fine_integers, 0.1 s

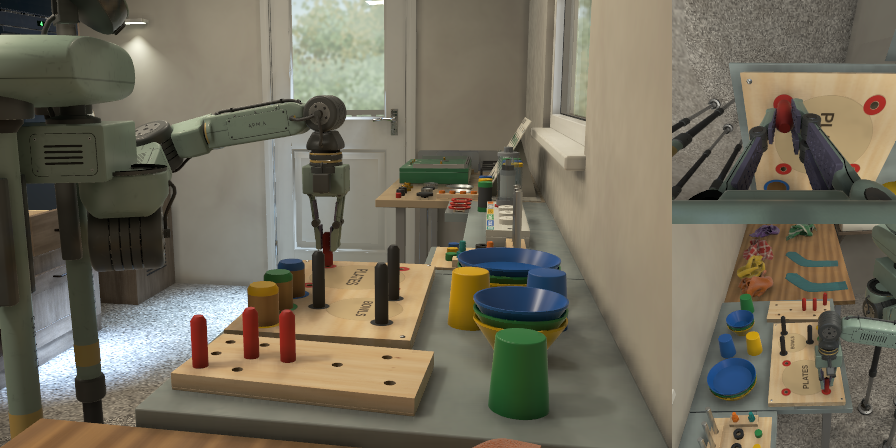R 548 252 75, 0 1 -100, 97 -26 0, 18. Base. Camera 501 -1107 351, 5 98 -18, 100 -5 -1
54753,25198,7510,-24875,-19122,-85,1791,0,0,0

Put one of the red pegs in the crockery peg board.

54741,25191,6410,-24899,-19127,-30,1000,5,0,0
